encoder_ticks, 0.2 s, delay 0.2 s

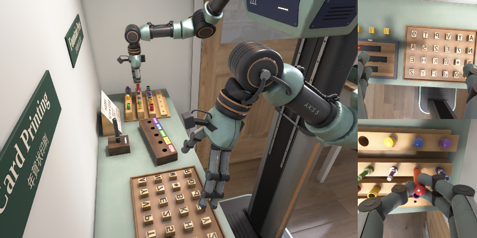R joints 7 38 78 34 -87 83, 440 -513 126, 0 -7 -100, 0 -100 7, 2, tips 0 -11 145, 12 9 146, -12 9 146. L joints -11 15 137 13 -103 101, 402 265 268, 37 0 -93, 0 -100 0, 126, tips 0 75 145, 12 -74 147, -12 -74 147. Torso joints 914. Base. Camera 527 576 625, -22 -80 -56, -96 27 0
2126,2485,2937,2434,1058,2988,2,0,-11,145,12,9,146,-12,9,146,1924,2215,3601,2193,881,3195,126,0,75,145,12,-74,147,-12,-74,147,914,0,0,2048

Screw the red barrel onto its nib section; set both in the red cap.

2085,2520,2961,2499,1110,2372,0,0,8,135,12,-7,138,-12,-5,140,1925,2214,3600,2193,881,3194,126,0,75,145,12,-74,147,-12,-74,147,914,0,0,2048
